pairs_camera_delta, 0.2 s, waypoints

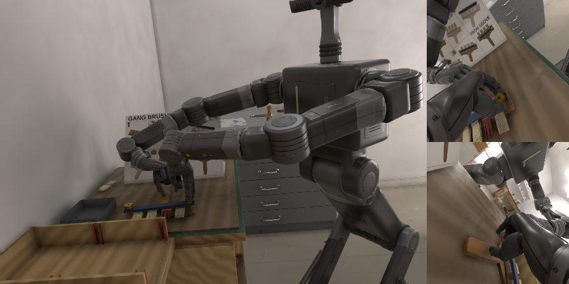R -153 172 1096, 32 93 -18, 90 -36 -25, 19, tips 14 23 124, 15 71 125, 6 43 74, -10 40 66, -21 39 60. L -76 173 993, 10 96 25, 4 25 -97, 21, tips 15 -27 125, 24 -63 126, 6 -64 126, -10 -40 66, -22 -39 60. Base. Camera 473, -10 -96 -25

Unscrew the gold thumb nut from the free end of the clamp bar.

R: position x=+1 y=+5 z=+2 rotation rx=+0.3 ry=+0.1 rz=-0.4 grip=+10 thumb thumb_x=+4 thumb_y=-10 thumb_z=+1 index index_x=+0 index_y=+0 index_z=+0 middle middle_x=+0 middle_y=-1 middle_z=+0 ring ring_x=-1 ring_y=+0 ring_z=+0 little little_x=+0 little_y=+0 little_z=+0 | L: position x=+0 y=+1 z=+0 rotation rx=-0.1 ry=+0.0 rz=-0.1 grip=-16 thumb thumb_x=+1 thumb_y=-13 thumb_z=-3 index index_x=-1 index_y=+5 index_z=-2 middle middle_x=+0 middle_y=+4 middle_z=-2 ring ring_x=+0 ring_y=+0 ring_z=-2 little little_x=+0 little_y=+0 little_z=-2
